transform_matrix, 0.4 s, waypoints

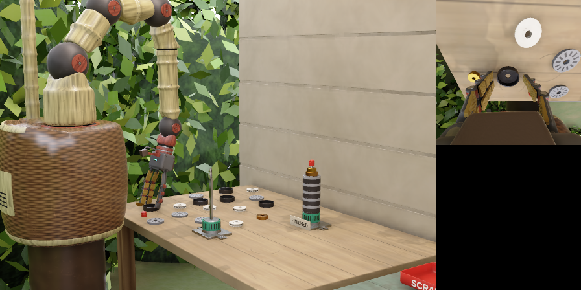R 365 104 31, -30 -2 -95, 5 -100 1, 74. Base. Camera -653 -1913 581, 54 83 -15, 84 -54 -1
matrix: 0.952 0.049 -0.301 0.365 0.045 -0.999 -0.021 0.104 -0.302 0.007 -0.953 0.031; gripper: 0.074
base: 0.000 0.000 0.000

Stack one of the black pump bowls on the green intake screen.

matrix: 0.954 0.050 -0.297 0.364 0.047 -0.999 -0.018 0.105 -0.297 0.003 -0.955 0.029
